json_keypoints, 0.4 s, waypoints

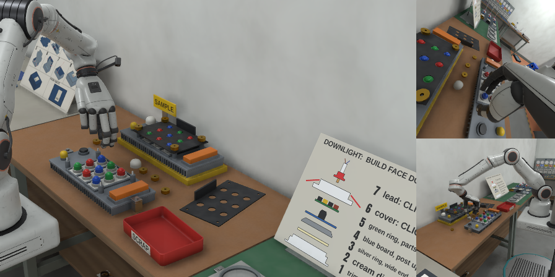R 551 226 100, -1 0 -100, -32 -95 0, 41, tips 21 36 176, 34 97 178, 9 98 178, -14 58 94, -30 55 84. Base. Camera -459 -1275 909, 64 65 -41, 72 -69 1
{"arm": {"points": [551.9, 226.3, 220.4, 560.9, 255.2, 100.4, 541.5, 197.8, 100.5], "thumb": [21.0, 35.6, 176.1], "index": [33.6, 97.2, 177.7], "middle": [9.3, 97.7, 177.6], "ring": [-13.9, 57.6, 93.9], "little": [-30.2, 55.4, 84.4]}, "base": [0.0, 0.0, 0.000]}

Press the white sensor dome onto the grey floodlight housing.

{"arm": {"points": [594.3, 192.6, 212.6, 591.4, 220.5, 92.1, 598.4, 160.9, 93.1], "thumb": [21.2, 35.6, 176.1], "index": [33.6, 96.8, 177.7], "middle": [9.4, 97.7, 177.5], "little": [-29.9, 55.4, 84.2]}, "base": [0.0, 0.1, 0.000]}
